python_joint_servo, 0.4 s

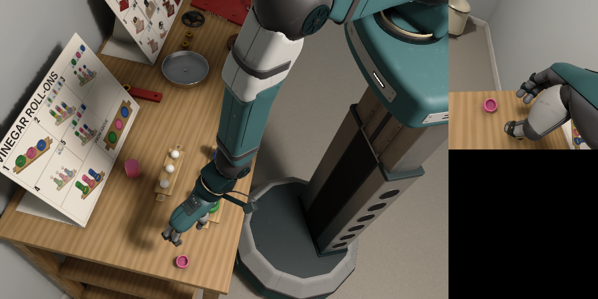R joints -21 75 103 -35 0, 520 192 125, 0 0 -100, 94 35 0, 43, tips 15 18 124, 24 76 125, 6 76 125. Torso joints 971. Base. Camera 577 514 987, -18 -52 -84, -97 22 8
arm.servo_j([-0.364, 1.306, 1.805, -0.613, 0.006])
arm.gripper.move(0.043)
arm.move_thumb(0.015, 0.018, 0.124)
arm.move_index(0.024, 0.076, 0.125)
arm.move_middle(0.006, 0.076, 0.125)
torso.move(0.971)
base.move(0.000, 0.000, 0.000)

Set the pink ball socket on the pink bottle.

arm.servo_j([-0.407, 1.461, 1.577, -0.546, 0.003])
arm.move_middle(0.006, 0.075, 0.125)
